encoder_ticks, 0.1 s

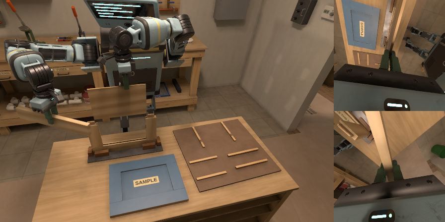R joints 145 60 -117 99 -77 91 -27, 484 -384 304, 4 -6 -100, 88 -47 6, 19. L joints 149 -3 -105 71 -47 90 -21, 442 -67 410, 0 0 -100, -100 -1 0, 6. Torso joints 459. Base. Camera 1208 -77 869, -76 20 -62, 22 97 3
3700,2725,712,3174,1175,3089,1743,19,3748,2019,849,2856,1509,3067,1804,6,459,0,0,2048

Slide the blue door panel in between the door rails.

3700,2725,712,3174,1175,3089,1744,1,3741,2019,845,2869,1500,3057,1806,0,459,0,0,2048
